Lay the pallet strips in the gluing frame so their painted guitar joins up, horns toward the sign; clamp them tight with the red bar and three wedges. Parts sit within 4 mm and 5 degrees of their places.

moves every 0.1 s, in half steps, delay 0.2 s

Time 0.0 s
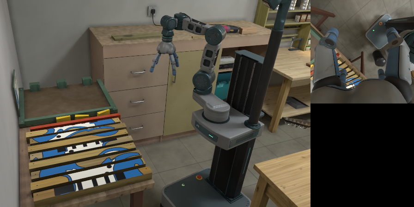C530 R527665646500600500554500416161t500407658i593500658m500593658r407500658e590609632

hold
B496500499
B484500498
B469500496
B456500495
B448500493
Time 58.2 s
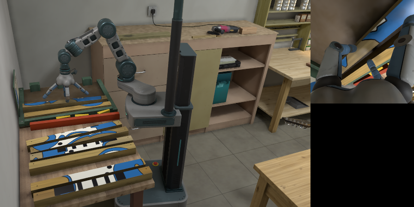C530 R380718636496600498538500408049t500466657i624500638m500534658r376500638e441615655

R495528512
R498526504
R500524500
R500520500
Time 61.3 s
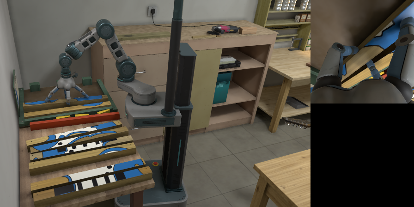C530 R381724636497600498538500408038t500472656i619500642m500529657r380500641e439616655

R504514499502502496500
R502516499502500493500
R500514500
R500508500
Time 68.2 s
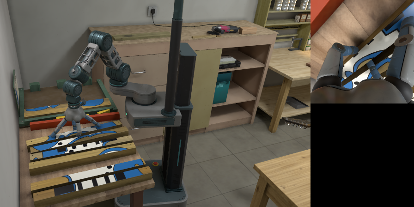C530 R411731566500600500546500411039t500472657i620500641m500530657r379500641e439620613

R496408501i493500505m500461476r508500506
R492420515
R485448534
R470476566500502500500
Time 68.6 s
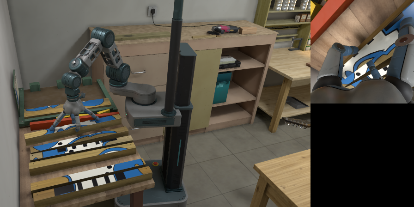C530 R410719566500600500546500411038t500472657i619500642m500530657r380500642e442616618

R458492592500504500500
R452500613500504500500
R452500618500504500500
R450500620500504500500
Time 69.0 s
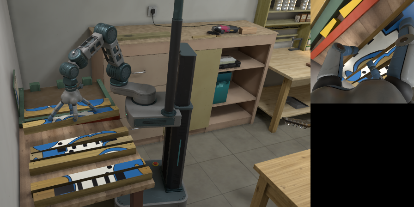C530 R405712578500600500545500411038t500472657i618500642m500530657r381500642e443613629

R450500620500504500500
R449500618500504500500
R449498618501504502500
R449498618501504502500
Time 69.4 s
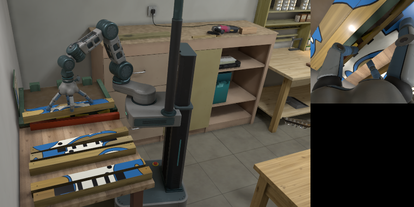C530 R394713603501600500543499410038t500472657i618500643m500530657r381500642e444612642

R449498618501506502500
R451500614e484514546
R456500605502504499500i493500505r507500505
R469498580
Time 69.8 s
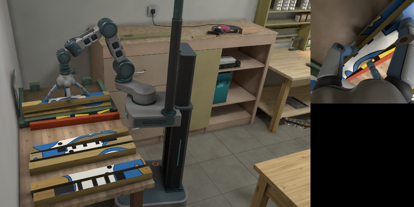C530 R384714628500600500540500408038t500472657i618500643m500530657r381500642e442613651

R479498550501502502500
R491496521
R498496507
Ri493500505r507500505
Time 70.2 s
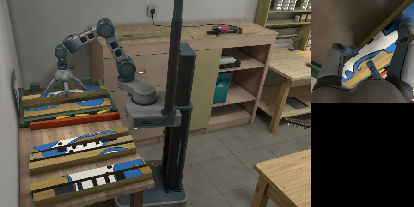C530 R377714645501600500539500408038t500472657i618500643m500530657r382500643e439615658

hold
hold
hold
hold
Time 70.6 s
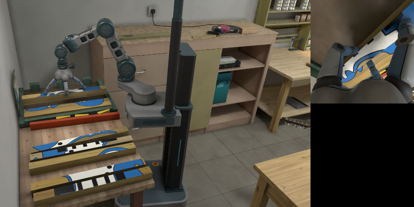C530 R376714646500600500538500408038t500472657i617500643m500530657r383500643e439615658

R499514498497500503500
R499532498495500507500
R500538500
R503530500498500504500
R507522502
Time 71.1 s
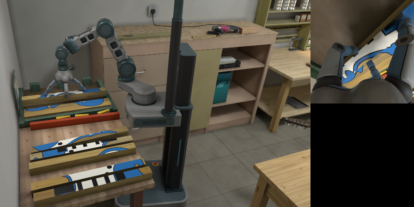C530 R376718646498600499538500408038t500472657i617500643m500530657r383500644e438616659

R512514505
R512514505500500497500
R504516502502500496500
R499518498502500493500i493500505r507500505
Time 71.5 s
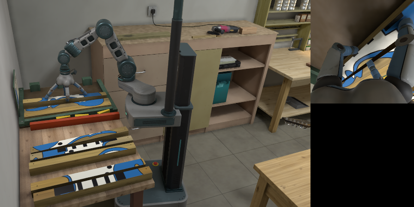C530 R377724646497600498538500408038t500472657i617500643m500530657r383500644e437617659

R499520498t500517492i495500504m500469484r505500503
Rt500506498i498500501m500489496r501500501
R500502500t500499500i501500500m500501500r499500500
Rt500497500m500503500r499500500
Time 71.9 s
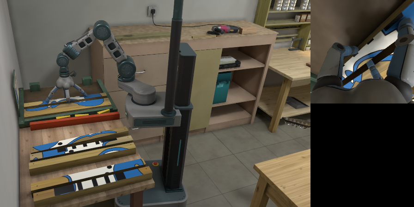C530 R377728646501600499538499408038t500472657i617500644m500530657r384500644e433619658

Rt500497500i499500500m500503500
Ri496500503
R500502500499500498500i496500502r501500500
R498498501490500495500i499500500
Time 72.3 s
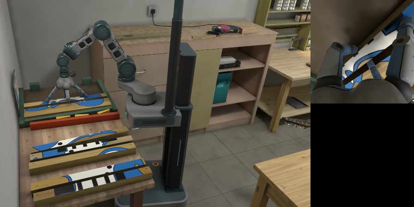C530 R377728646500600499538499408045t500469657i619500643m500533658r382500643e433619658

R498496501482500492500i499500500r501500501
R498492501474500488500i499500500
R503490497471500488500i501500500r498500498
R507490486472500490500i502500499r496500497
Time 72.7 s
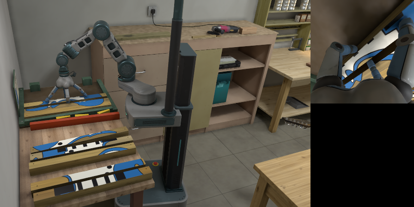C530 R377727646503600493538492408047t500468657i617500643m500534658r382500643e432619660

R512492474478500493500
R514496467488500495500
R515498468t500503499
R511500480t500504499
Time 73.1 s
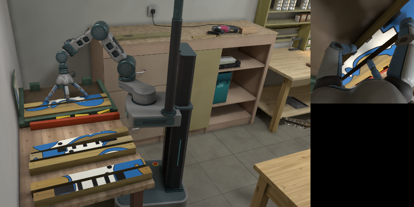C530 R378725643510596475537473411050t500465658i619500642m500534658r379500641e429621666

hold
R500500497t500505498
Rt500506498
R500500497t500506498
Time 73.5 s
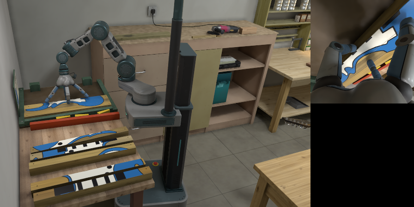C530 R380725639511596473536471411050t500465658i619500642m500534658r379500641e430621665

R498496501504500502500t500507498
R495488510512500505500
R496470511518500508500
R498446507521500509500
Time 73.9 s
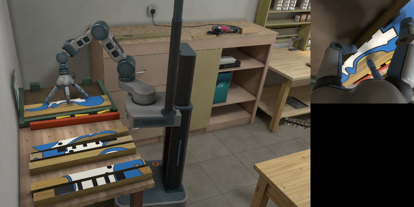C530 R380725640510596475536473411047t500468657i619500642m500534658r379500641e430621665

R503436495518500508500t500497501i502500498
R510444475515500505500t500495502i504500497r499500499
R522464449510500502500r498500498
R534482420506500500500t500497501i503500498
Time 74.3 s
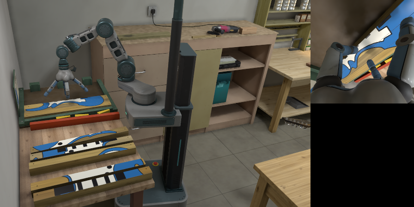C530 R380714640504599487538487408045t500470656i620500641m500534658r379500641e438616661

R546496397504500502500r498500498
R552500383i501500499
R555502381
R555502381502498499500
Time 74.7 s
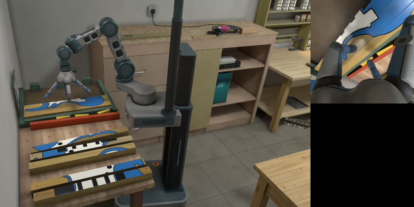C530 R387711623503600492538491408049t500466657i624500639m500534658r376500639e443612654

R554500379503498500500
R553500378
R554502379
R555502381500500500500e493510440
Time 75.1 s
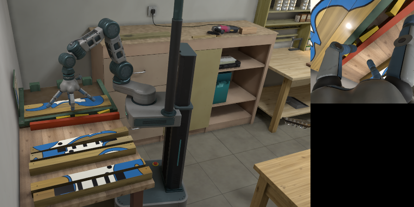C530 R398711598502600494538493408049t500466657i624500638m500534658r376500638e445611644

R554502379501500502500
R555500381501500502500
R554500379
R554502379502500499500
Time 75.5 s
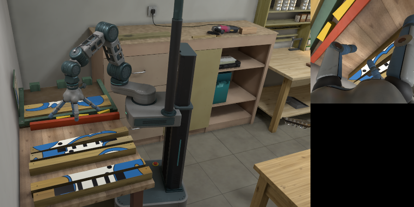C530 R410711572502600495538495408049t500466657i624500638m500534658r376500638e444613630

R554502382
R554502379501500502500
R555500381
R555500381501500502500
